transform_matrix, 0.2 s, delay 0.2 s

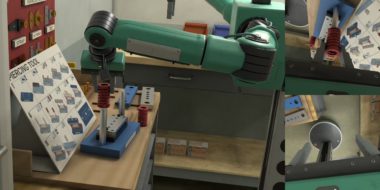R 409 -201 341, 0 0 -100, 0 -100 0, 110. L 512 580 218, 6 -50 -87, 99 12 0, 34. Base. Camera 253 1670 566, 13 -94 -31, -99 -16 6
right matrix: 1.000 0.000 0.002 0.409 0.000 -1.000 0.005 -0.201 0.002 -0.005 -1.000 0.341; gripper: 0.110
left matrix: -0.103 0.993 0.061 0.512 0.859 0.120 -0.498 0.580 -0.501 0.001 -0.865 0.218; gripper: 0.034
base: 0.000 0.000 0.000

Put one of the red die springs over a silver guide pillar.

right matrix: 1.000 0.000 0.002 0.409 0.000 -1.000 0.004 -0.201 0.002 -0.004 -1.000 0.341
left matrix: -0.103 0.993 0.061 0.512 0.859 0.120 -0.498 0.578 -0.502 0.001 -0.865 0.210; gripper: 0.000
